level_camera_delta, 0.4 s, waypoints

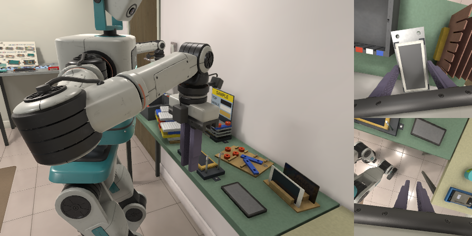R 39 324 506, 0 100 0, 58 0 -82, 20. L -110 387 1575, 1 100 0, -72 0 69, 81. Base. Camera 500, 1 37 93, 100 -2 0

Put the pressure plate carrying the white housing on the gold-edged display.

R500500500 L518464426499520500494
